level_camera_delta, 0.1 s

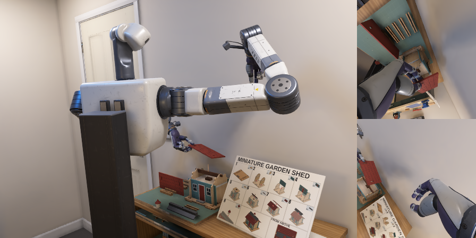R 309 79 1286, 0 100 0, 39 0 92, 14, tips 15 32 124, 23 61 126, 6 61 125, -10 40 66, -21 39 59. L 48 399 1612, 79 12 -60, 16 -99 2, 0, tips 14 -38 124, 24 -53 125, 5 -53 125, -10 -43 56, -22 -42 51. Base. Camera 668, -1 15 99, 100 7 0

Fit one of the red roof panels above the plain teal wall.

R500500500500500500501t500500500i500501500m500501500r500500500l500500499 L517539484475490508500t503479491i497510496m500510495r500501501l500500500 B500500500
